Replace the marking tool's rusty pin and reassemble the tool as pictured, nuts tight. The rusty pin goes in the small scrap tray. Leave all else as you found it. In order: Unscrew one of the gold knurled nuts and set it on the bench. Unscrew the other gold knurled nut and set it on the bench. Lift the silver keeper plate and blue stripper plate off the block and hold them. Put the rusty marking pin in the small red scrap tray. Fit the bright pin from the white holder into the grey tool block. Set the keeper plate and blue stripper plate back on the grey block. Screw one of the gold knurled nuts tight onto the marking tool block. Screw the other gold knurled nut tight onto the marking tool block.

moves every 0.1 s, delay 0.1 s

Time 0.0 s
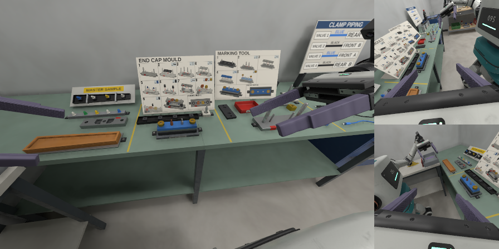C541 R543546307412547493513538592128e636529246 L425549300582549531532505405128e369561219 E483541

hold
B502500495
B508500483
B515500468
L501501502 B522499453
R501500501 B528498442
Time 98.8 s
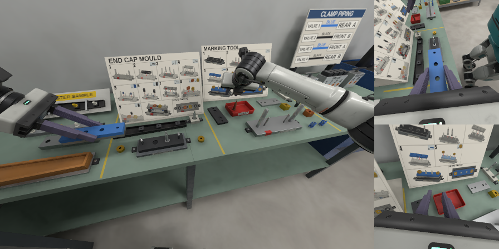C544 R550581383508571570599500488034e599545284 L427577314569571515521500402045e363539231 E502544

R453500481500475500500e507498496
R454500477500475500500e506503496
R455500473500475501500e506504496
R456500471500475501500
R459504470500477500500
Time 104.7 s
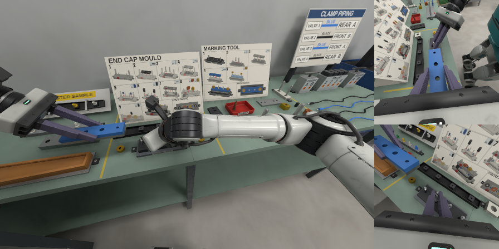C544 R466595325450571551572500570011e574554292 L427577314569571515521500402045e363539231 E502544

R501507499
R501506500
hold
R500501500
hold
R500501500500500499514
hold
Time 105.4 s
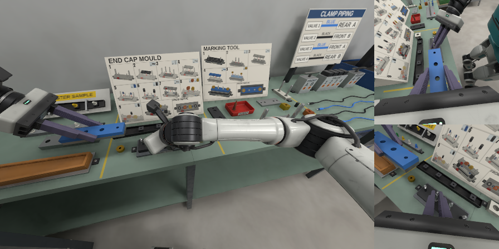C544 R466597324450571551572500570011e574555292 L427577314569571515521500402045e363539231 E502544

hold
hold
R500500500
hold
R500497500
R500487500
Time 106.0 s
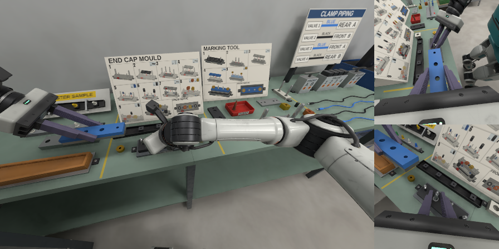C544 R466597324451571551572500570025e574555292 L427577314569571515521500402045e363539231 E502544

R502474498e502483503
R510464492500499500500e510477502
R521460488e520478499
R535470487500497500500e535485492
R546483489499495499500e549491485
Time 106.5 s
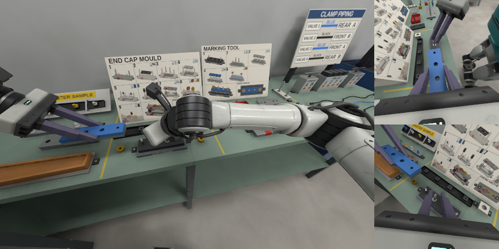C544 R472584326450571550570500571025e582548297 L426580319569571515521500402045e362541236 E502544

R552491491499494499500e557496477
R554494491499494499500e558497470 L502498500
R554494491499494499500 L510498502
R553495491499494499500 L521499504
R553495491499493499500 L535498507
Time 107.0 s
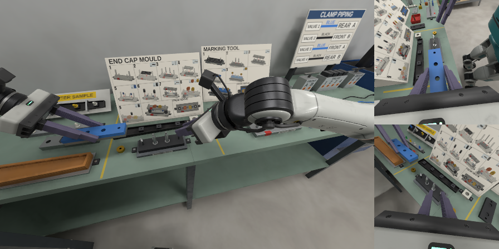C544 R504576315446572543562499579025e613544274 L431578315569571515521500402045e363540234 E502544

R554495491499493499500 L545498509
R555495491499494499500 L551499510
R554495491499494499500 L553499511
R553495492499494499500 L553498511e515508539
R551496492499494499500 L552498511e517505538
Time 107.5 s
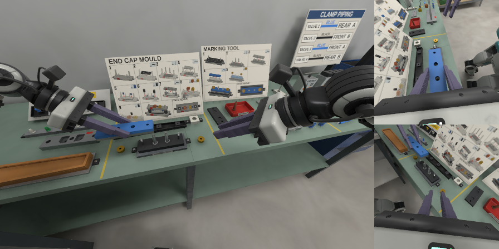C544 R530573311442573537553499585025e632542245 L456579320569571515521500402045e368546252 E502544

R541497493499495499500 L546500510e517506533
R529497495499497499500 L537503508e516504527
R518498497499498499500 L521510505
R511499499 L508513502
R505500499 L501510500
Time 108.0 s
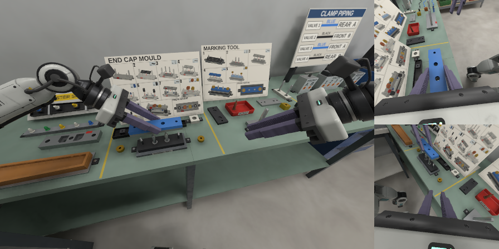C544 R547571308441574532547500588025e636540233 L475582325569571515521500402045e375548264 E502544

R502500499
hold
hold
hold
L500504500
L500510500
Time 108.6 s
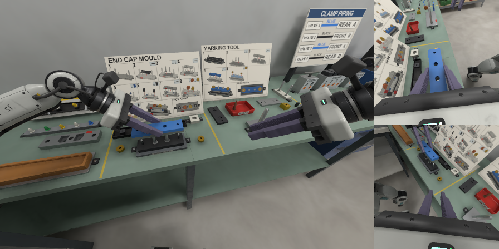C544 R548571308441574531547500588025e636540232 L476584325569571515521500402045e375548263 E502544

L500510499
L499507499
L500506500
L500506500
hold
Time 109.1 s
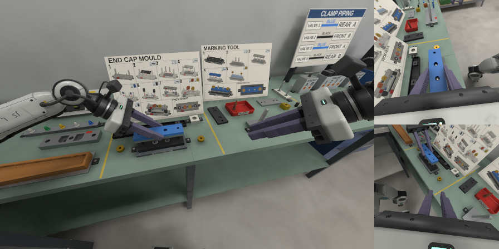C544 R548571308441574532547500588025e636540232 L476590325569571515521500402045e375550263 E502544

hold
hold
hold
L499502500
L499506500
L500507500
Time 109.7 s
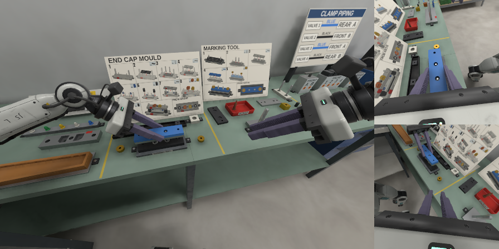C544 R548571308441574532547500588025e636540232 L476591325569571515521500402045e375551263 E502544

L500505500
L500503499
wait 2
L499502499
L499500499
L499500500
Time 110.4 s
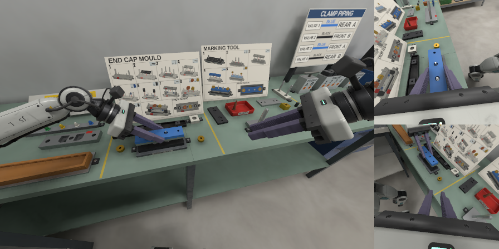C544 R548571308441574532547500588025e636540233 L476593325569571515521501402045e375551263 E502544

hold
L499497501
hold
L499496500
hold
R500500500 L499497499
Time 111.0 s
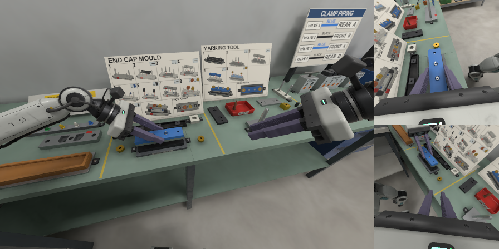C544 R548571308441574532547500588025e636540232 L475593325569571515521500402045e375551262 E502544

hold
L500497498
hold
L501497499
L501498500
hold
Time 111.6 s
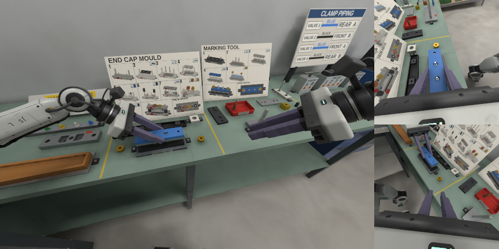C544 R548571308441574532547500588025e636540232 L476593324569571515521500402045e375551263 E502544

L500498501
hold
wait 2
L499497499
hold
hold
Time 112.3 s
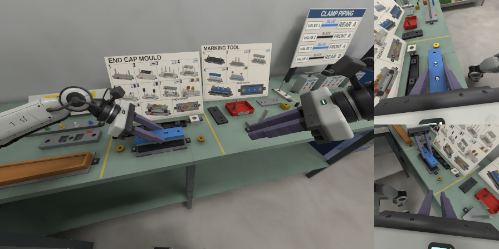C544 R548571308441574531547500588025e636540232 L476593325569571515521500402045e375551263 E502544

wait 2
L500498500
L499498501
L499498502
L498498501
L497498501
L497498499
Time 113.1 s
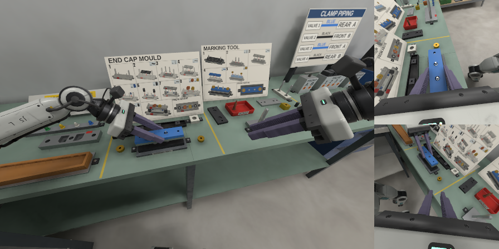C544 R548571308441574532547500588025e636540233 L476593325569571515521500402045e375551263 E502544

hold
L498499498
L499499497
L500498497
L501498498
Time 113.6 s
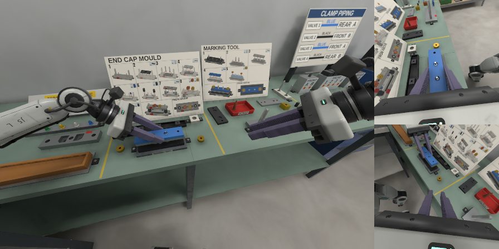C544 R548571308441574531547500588025e636540232 L475593324569571516521501402045e375551262 E502544

L502498499
hold
L502498500
L501498501
L501498502
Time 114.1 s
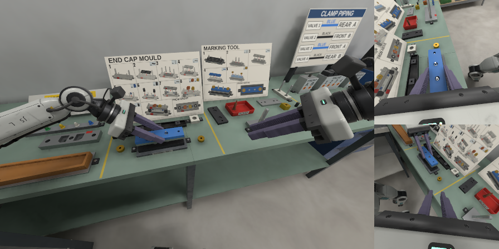C544 R548571308441574532547500588025e636540232 L476593325569571515521500402045e375551263 E502544

L500498502
L499498501
L499497500
hold
L499498499
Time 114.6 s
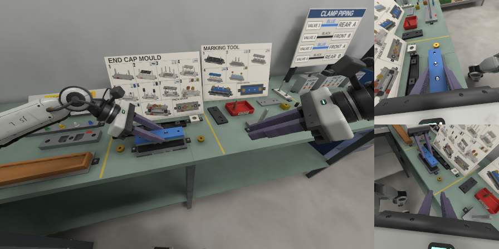C544 R548571308441574532547500588025e636540232 L476593325569571515521500402045e375551263 E502544

hold
hold
L500500500
L500501500
hold
L499499500
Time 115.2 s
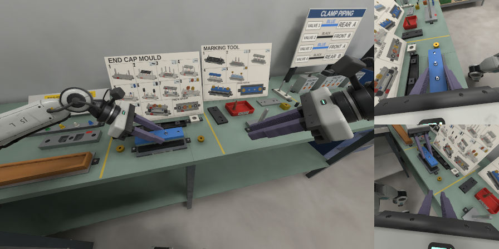C544 R548571308441574532547500588025e636540232 L476594325569571515521500402045e375552262 E502544

hold
hold
L499502500
L499506500
L499509500
L500507500
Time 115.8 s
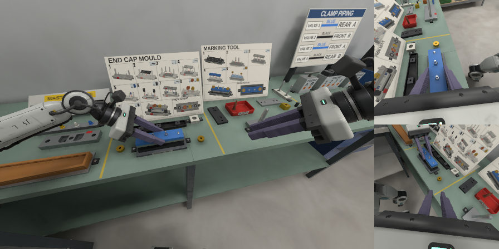C544 R548571308441574532547500588025e636540232 L476597325569571515521500402045e375553262 E502544

L499504500
hold
hold
L500500500500500500516
hold
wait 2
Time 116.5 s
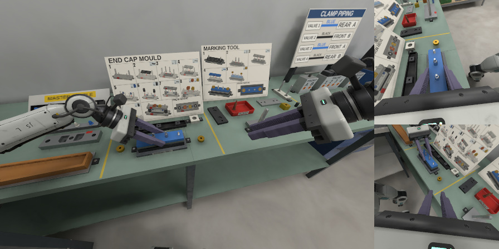C544 R548571308441574532547500588025e636540233 L476598325569571515521500402046e375553262 E502544

hold
hold
L500499499
L500489499
L499477500500500500488
L496465499499499502500
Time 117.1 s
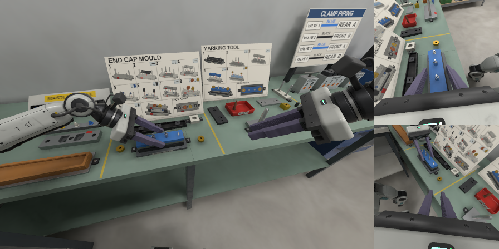C544 R548571308441574532547500588025e636540233 L475595325569571515521500402061e375552262 E502544

L491461498497496504500
L475473497493489510500
L458489495489483517500
L450498494487480520500e497479498
L449502493486480521500
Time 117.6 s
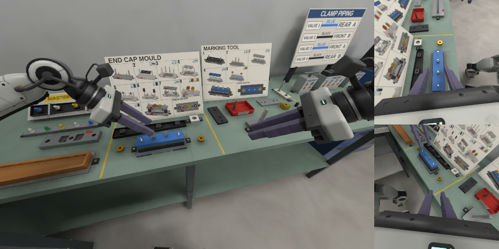C544 R548571308441574532547500588025e636539233 L462581323551584518540495409049e373542262 E502544

L448505492486479521500
L450508491486479521500
L457516492487480520500
L468524494488482519500
L481525496491487514500
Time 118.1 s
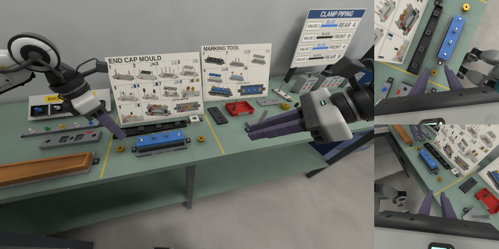C544 R548571308441574532547500588025e636540233 L436587319512599507574496433049e376538266 E502544

L493521498495493508500
L498513499498497504500
hold
hold
hold
